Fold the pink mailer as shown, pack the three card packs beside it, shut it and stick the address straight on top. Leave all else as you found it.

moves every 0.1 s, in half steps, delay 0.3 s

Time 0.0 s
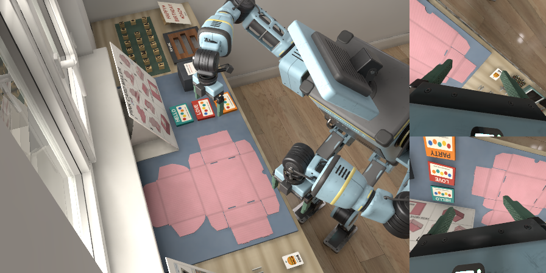C552 R493780504499600499566500425110e522726575 L556794413500600499566500425110e622751375

hold
R500494500 L500494500e497510499
R500480500e504476500 L500480500e492520501
R500462500e508458499 L500464500e489516505
R502452499e510450498 L500452500498500501500e489506509
R501450502e510450498 L500450500e489500511
R500452500e508454499 L500454500e491494510
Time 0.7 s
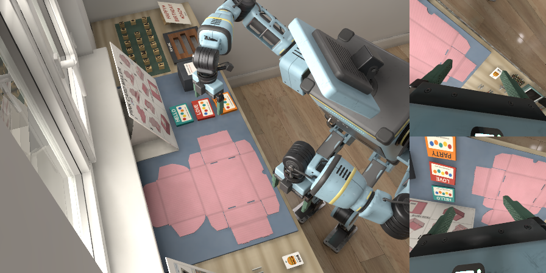C552 R493777504499600499566500425110e523724575 L555791413499600500566500425110e621753375

R500460500e506458498 L500460500e493492509
R500466500e504460498 L500466500e494494511
R497474499e502462499 L500474500e494500511
R497488499e499472498 L500488500502500499500e496506510
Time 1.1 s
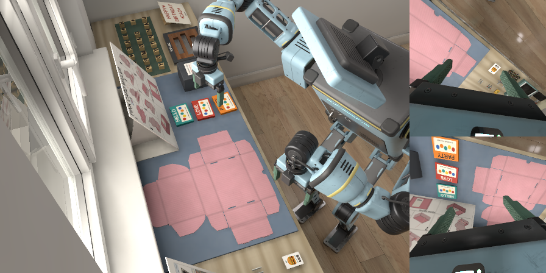C552 R493766504499600499566500425110e525713574 L556780413499600499566500424110e619753377

Le496510506
hold
L500500500
hold
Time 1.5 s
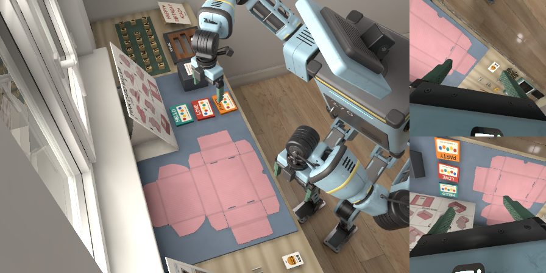C552 R493762504499600500566500425110e525705574 L556775413499600500566500425110e617753379

hold
B501501495
B503502482
B506505465
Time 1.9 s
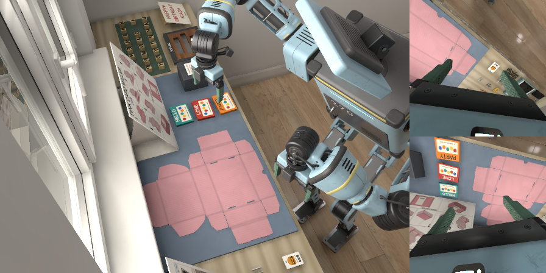C552 R493762504499600499566500425110e525705574 L556776413499600500566500424110e617754379

B508507451
B510508440
B512508434
R500500500 B512509432
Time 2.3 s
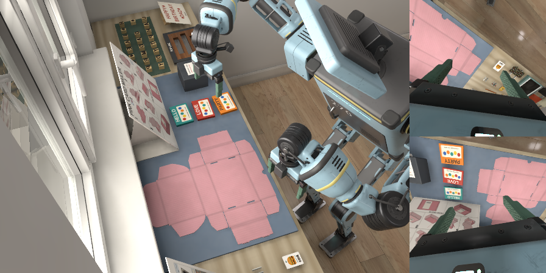C552 R493762512499600499560500420110e529705578 L549775418499600500560500420110e610754379

B511509434
B510508439
B509506449
B507505462
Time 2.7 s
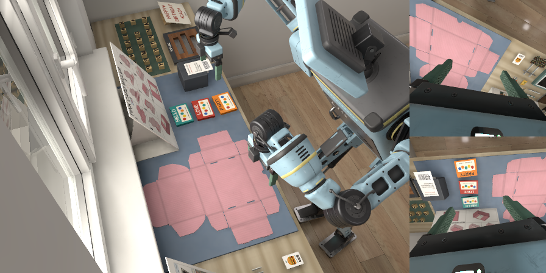C552 R496762535499600499543500410110e544705593 L532776432500600500543500410110e585754381

B504503478
hold
hold
hold
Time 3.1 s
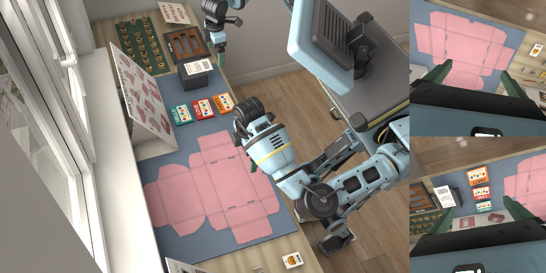C552 R501762551499600499530500405110e558705602 L522776444500600500530500404110e566754387

hold
hold
hold
L496500500501500502500
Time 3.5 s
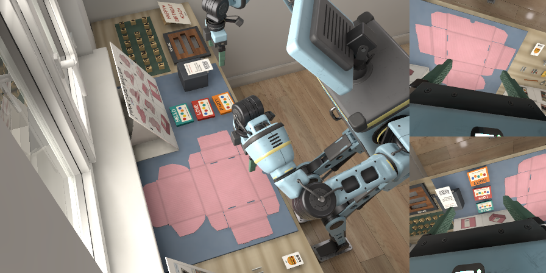C552 R501762552499600500530500405110e559705603 L522775444499600500529500404110e564754388

L489502500500500504500
L482504499499498509500
L473504498499498513500e501494497
L462506498501498519500e503488492
L453504496501500523500e503488492
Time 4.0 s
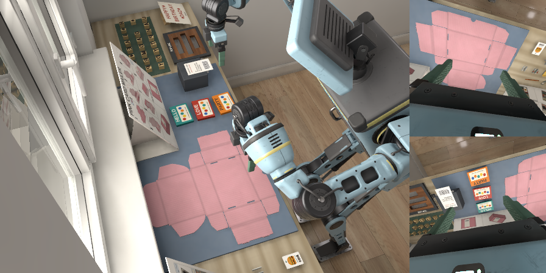C552 R501762552499600500530500405110e559705603 L521776444498600500529501404110e564754387

L446504490498500527500e506490489
L437502489496502532500e506490489
L429496486496504536500e506488489
L423490482495506539500e509488485
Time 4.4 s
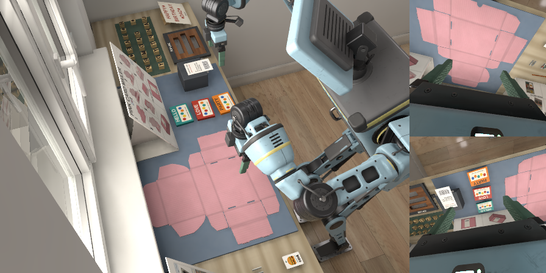C552 R501762552499600500530500405110e559705603 L513777443485599500530505405110e565752386

L419484477492508544500e509486485
L417478476487512547500e509486485
L416468474484516550500e509484485
L418458473480520551500e512484482
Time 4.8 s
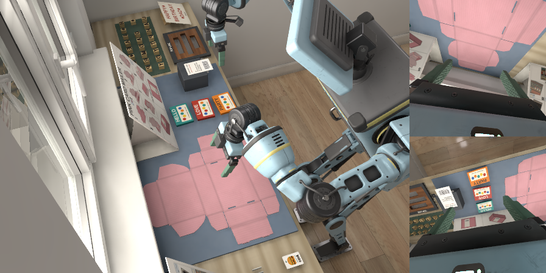C552 R501762552499600500530500405110e559705603 L498776440460592498526509404110e566749384

L423450476476524553500e512484482
L430446477469528552500e514484481
L439440482465532551500e516480481
L450440490460536551500e516482481
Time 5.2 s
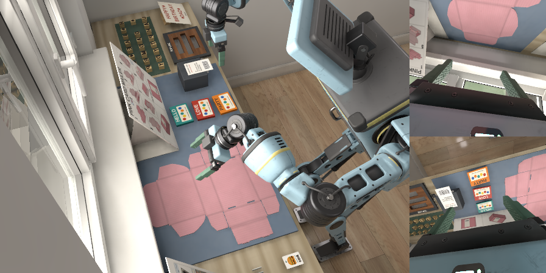C552 R501762552499600500530500405110e559705603 L479769435429571495511504401110e568746381

L462446498457538548500e518482480
L476448504452540546500e519480479
L486452508448542543500e521482478
L498466512446544537500e521482478
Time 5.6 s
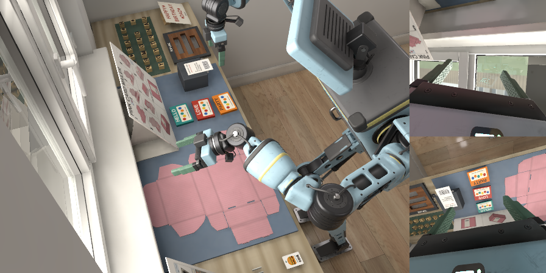C552 R501762552499600500530500405110e559705603 L466757431408538500491479403110e572742376

L509472511447542533500e525480477
L518482506445542529500e525484477
L525498503443542526500e527486476
L529508497442540522500e528482478
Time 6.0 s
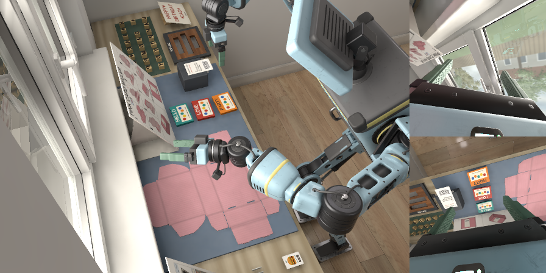C552 R501762552499600500530500405110e559705603 L463747433403512521476439425110e576738372

L535520490441538516500
L538538482443536508500
L541546472444534506500
L541554463444530501500e525486483
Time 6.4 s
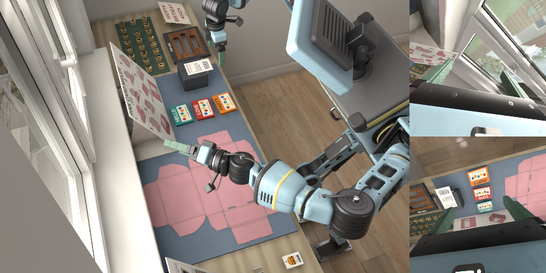C552 R501762552499600500530500405110e559705603 L468746433412508546474410466110e582734367

L543558456447528498500
L541560448450526495500
L541560442453522491500e522492486
L541556437455518490500
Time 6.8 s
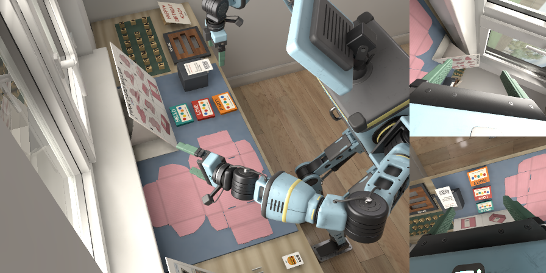C552 R501762552499600500530500405110e559705603 L476756427425528560476404514110e588730363

L539552438460516488500
L536546442465514489500
L533540443469512489500e514496492
L531534448472510490500e516498491
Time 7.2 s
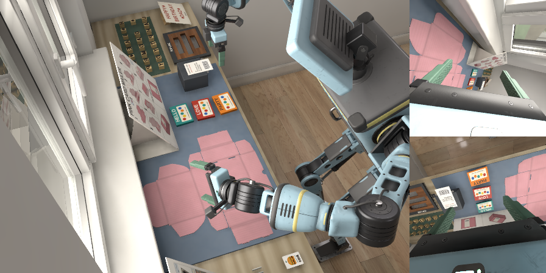C552 R501762552499600500530500405110e559705603 L485769415437553557477417551110e593728360

L525528455476508490500e511496495
L520520466484506492500e506496498
L515514474489504494500e505502496
L508508484492502497500
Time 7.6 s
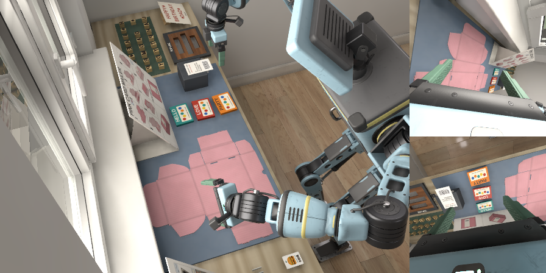C552 R501762552499600500530500405110e559705603 L493778402446570547476434571110e596727358

L504504494
hold
L500500500
hold
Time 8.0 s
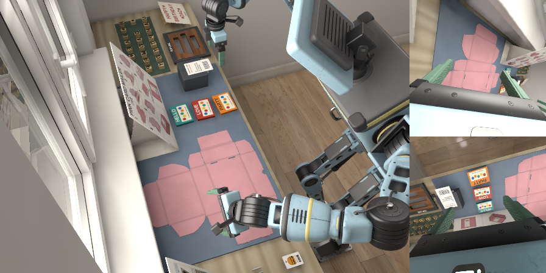C552 R501762552499600500530500405110e559705603 L496781396451577542476442578110e598727357

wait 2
R501500502503500501500
R499500503505498502500
R498500505507496506500
R499500507510496509500
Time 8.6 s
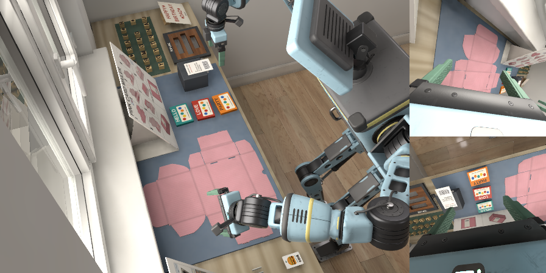C552 R501762552499600500530500405110e559705603 L496781396451577541476443578110e598727357

R498498510513496510500
R496496510515494511500
R494496511519494514500
R494492511522492517500e506488493
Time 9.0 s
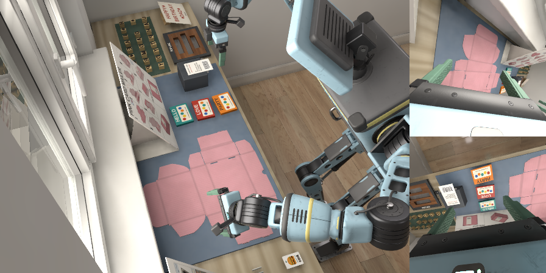C552 R501762553494600506532508406110e560704602 L496781396451577541476443578110e598727357

R493488514523490519500
R491486515525490520500
R490482513527488523500
R489476509529486527500
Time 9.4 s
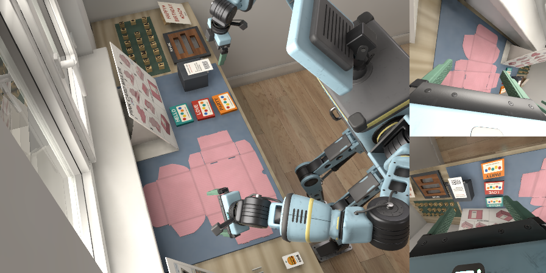C552 R500760555482596520535526410110e561701601 L496781396451577541476443578110e598727357

R489472509529484529500
R488468507530482531500
R486462502528480532500
R480458499524474531500
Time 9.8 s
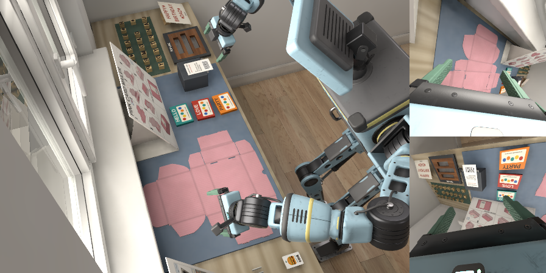C552 R497756558463585537536550421110e563697598 L496781396451577541476443578110e598727357

R470458501515466531500e531508528
R460464503504456526500e538530551
R457466500501450523500e538548566
R461464495502446525500e537560569
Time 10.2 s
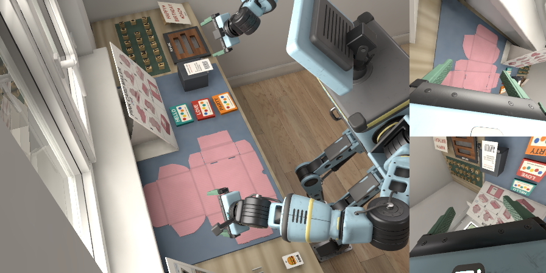C552 R493747559437565543533572439110e568693597 L496781396451577542476442578110e598727357

R467462483505444528500e533568564
R473462472509444531500e523580560
R482460462510444535500e513588553
R491458452512444540500e506592545
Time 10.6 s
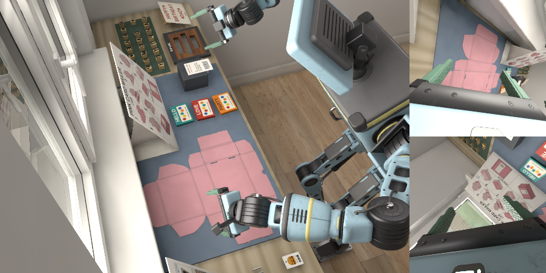C552 R485739558414550515539581455110e576702610 L496781396451577542476443578110e598726357

R502454436516442545500e494596537
R512448424517444551500e480598525
R518442419510446556500e476590516
R523446424505448554500
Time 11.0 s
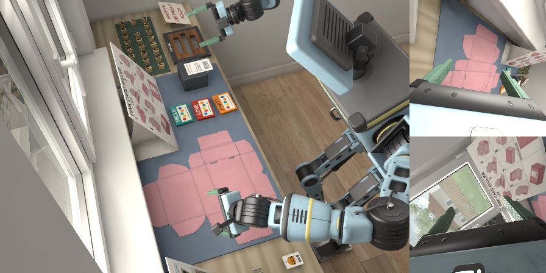C552 R482730549405524480529593479110e579720621 L496781396451577542476443578110e598727357

R530452427504450552500
R540464425507452549500
R552480422511452547500
R562494420515452548500
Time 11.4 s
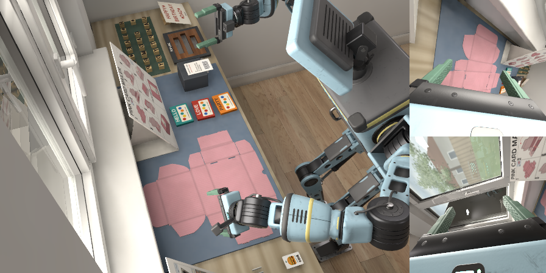C552 R486718533418490444494599492110e575739625 L496781396451577541476443578110e598727357

R569508422519452546500
R576522423523452545500
R580538426527452545500e454538473
R578554431529454544500e453536470
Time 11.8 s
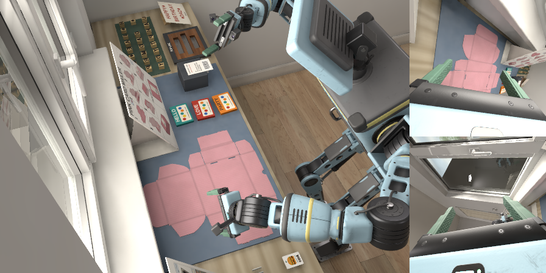C552 R498715516450473418461592494110e567751623 L496781396451577541476443578110e598727357

R574570437533456543500e455528469
R573576446535456542500
R565588454538458540500
R558594463540460540500
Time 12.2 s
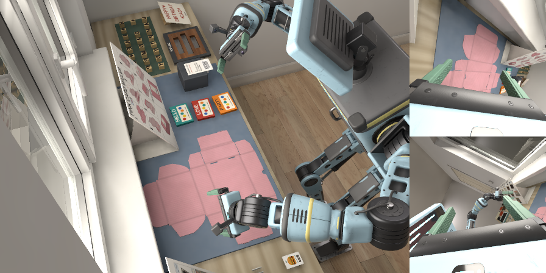C552 R515725500490482402435575493110e558759618 L496781396451577541476443578110e598727357

R549596471542464539500
R537596480541466537500
R526594489541468537500
R516592498541472537500
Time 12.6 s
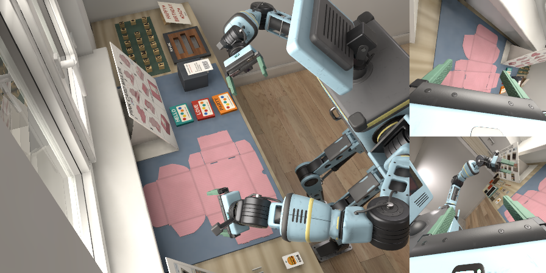C552 R528744490521513403417555489110e548763610 L496781396451577541476443578110e598726357

R507586506542476534500
R498578510541478531500e468486465
R490570513539480531500
R485562517538482530500
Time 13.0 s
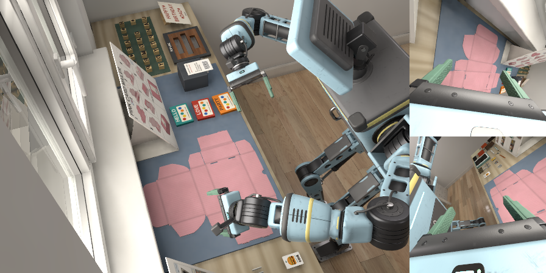C552 R533765488533549419407534483110e540763602 L496781396451577541476443578110e598726357

R482552518535486527500
R478544520532488526500
R478536520530488525500
R478528520528490521500
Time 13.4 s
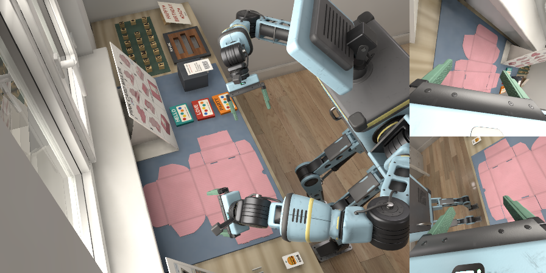C552 R531780491528577442404519477110e533761595 L496781396451577541476443578110e598726357

R477522518525494520500
R478518515520496518500
R481514512517496515500
R485510511515496511500
